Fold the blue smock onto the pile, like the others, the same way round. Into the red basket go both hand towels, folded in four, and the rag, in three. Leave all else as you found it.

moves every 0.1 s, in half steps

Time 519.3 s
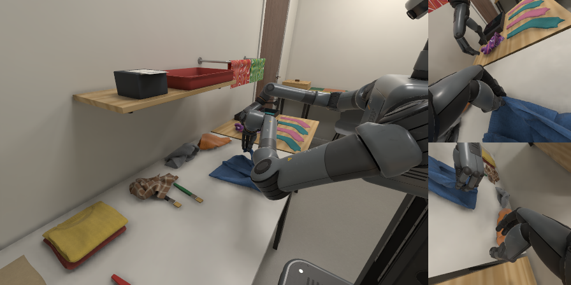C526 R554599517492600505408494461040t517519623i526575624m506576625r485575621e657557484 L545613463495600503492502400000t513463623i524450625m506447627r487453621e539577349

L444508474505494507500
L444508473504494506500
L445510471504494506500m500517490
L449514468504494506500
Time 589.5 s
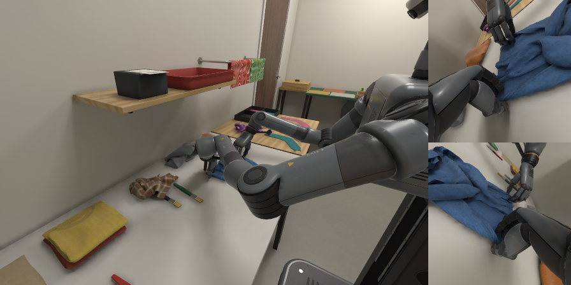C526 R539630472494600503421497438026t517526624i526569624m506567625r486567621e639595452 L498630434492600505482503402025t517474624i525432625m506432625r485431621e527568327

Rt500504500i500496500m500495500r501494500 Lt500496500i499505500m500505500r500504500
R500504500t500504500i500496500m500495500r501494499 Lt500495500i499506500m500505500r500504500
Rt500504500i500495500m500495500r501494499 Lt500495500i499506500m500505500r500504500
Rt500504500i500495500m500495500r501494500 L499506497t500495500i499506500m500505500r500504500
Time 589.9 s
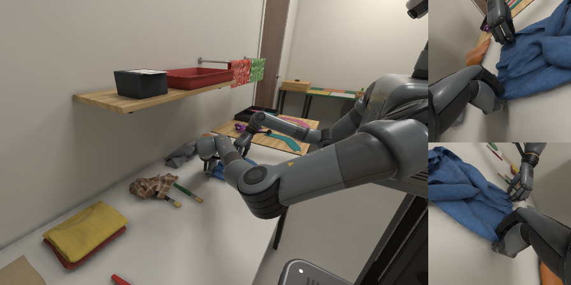C526 R538630472494600503421497438016t517531624i525565625m506562625r486560621e639595452 L498630434492600505482503402014t517468624i525437625m506438625r486436621e527568327

Rt500504500i500495500m500495500 Lt500495500i499507500m500505500r500504500
Rt500505500i499495500m500495500r500495500 Lt500495500i499507500m500506500r500504500
R501506503t500505500i499494500m500494500r501494500 Lt500495500i499508499m500506500r500504500
Rt500505500i499493500m500494500r501494500 Lt500494500i499509499m500506500r500504500
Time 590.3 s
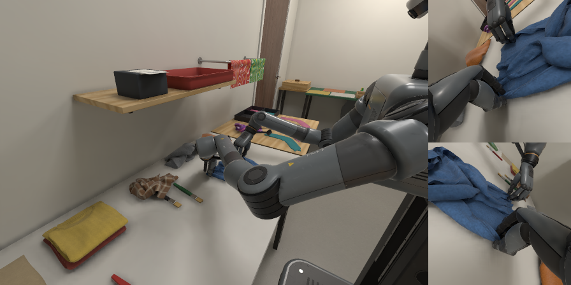C526 R538630472493600503421497438006t517536624i525561625m506555625r487553621e639595452 L498630434492600505482504402002t517463624i524444626m506445625r486441621e527568327

Rt500505500m500494500r500494500 Lt500494499i499508498m500506499r500505500
R501506503t500505500i500498499m500494500 Lt500493500i500503499m500506500r500505500
Rt500506500m500495499 Lt501488497i499508497m500503498r501506500
Rt500508500 Lt503473489i499518494m500508496r501507500
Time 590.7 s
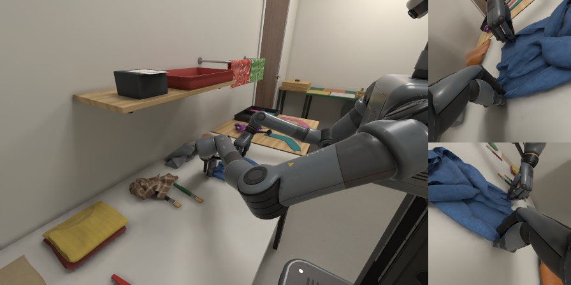C526 R538630472493600503421497438001t517538625i525559625m506551626r487548621e639595452 L498630434492600505482504402000t517461625i524446626m506448626r487447621e527568327

R501504503t501511497i499493498m500494497 Lt506459477i498527487m500513492
Rt503526488i499483494m500489494 Lt507455473i498530485m500515492
R501506503t506540478i498476490m500484492 Lt508456474
Rt507544473i498476488m500483490
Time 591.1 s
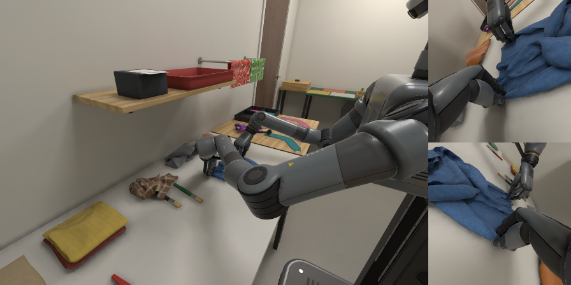C526 R538630472494600504421497438000t516540624i524554624m506552626r487548621e639595452 L498630434492600505482503402000t515459624i524446626m506448625r487452621e527568327

Rt507543475
L498506499
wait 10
L498508499
hold
hold
L496506498
hold
hold
L498506499
hold
R500504500
R499500502 L498502499
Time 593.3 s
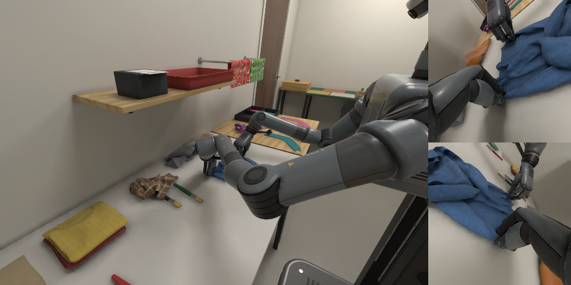C526 R539630472494600504421497438000t516541624i524554624m506553627r487548621e639595452 L498630434492600505482503402000t515459624i524446626m506448625r487452621e527568327

R498492504 L496496498
R496482504 L496488500
R493472505 L495480502
R491468509 L492476503
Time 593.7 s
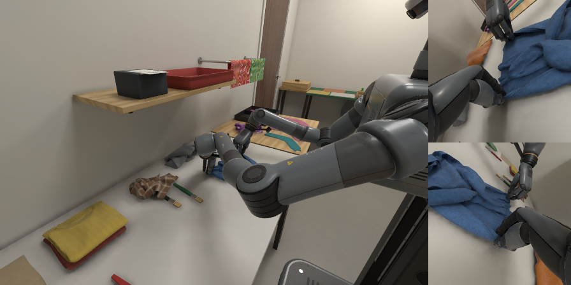C526 R537626473494600504421497438000t516541624i524554624m506553627r487547621e638594454 L497627434492600504482503402000t515459624i524446626m506448625r487452621e526567326

R490468511502502501500 L491476505500498500500
R488472512502504501500 L488478507500496500500
R483472512499506502500 L483482507502494501500
R482474514499508502500 L481484506502494501500
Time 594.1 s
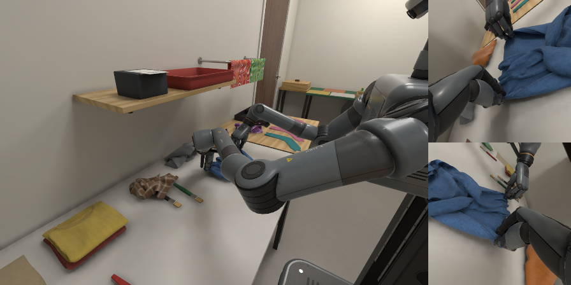C526 R534619475493600504419497441000t516542624i524554624m506553627r487547621e635592455 L494623435492600505485504401000t515459624i524446626m506448625r487452621e525565327

R482478514501506503500 L479486505502494501500
R483482512502506501500 L481490506502494501500
R488486510502504501500 L487494505
R493492505 L492498503501498503500
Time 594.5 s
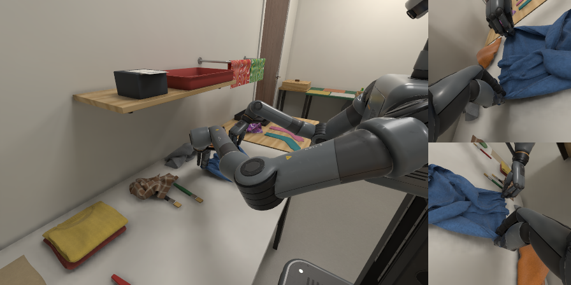C526 R531616478492600505417497444000t516542624i524554624m506553627r487547621e632590457 L490621437491599505489504401000t515459624i524446626m506448625r487452621e525564329

hold
R500500500 L503500499500500500500
hold
hold
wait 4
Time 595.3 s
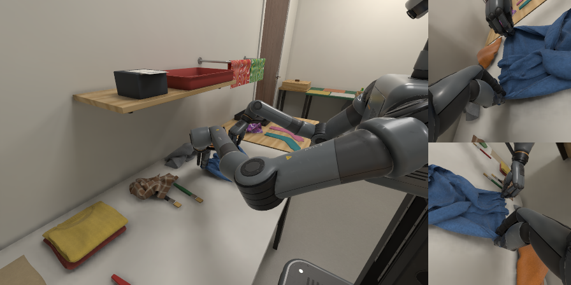C526 R531616478492600505417497444000t516542624i524554624m506553627r487547621e632590457 L491621437491599506489505401000t515459624i524446626m506448625r487452621e525564329

R496500503 L496500503
R490502506 L494500504
R484506510 L490502506
R481508511 L488504507
